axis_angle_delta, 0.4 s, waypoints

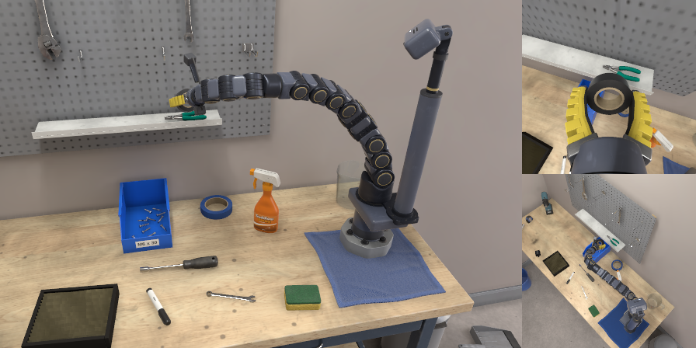R 537 -133 477, 25 -84 -48, -96 -26 -5, 56. Camera 617 1021 972, -21 -82 -53, -97 23 3

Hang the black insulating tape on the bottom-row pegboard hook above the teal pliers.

position: 2.7 -4.2 8.1; rotation: -0.92 -0.03 0.38 14.9; gripper: 4.6
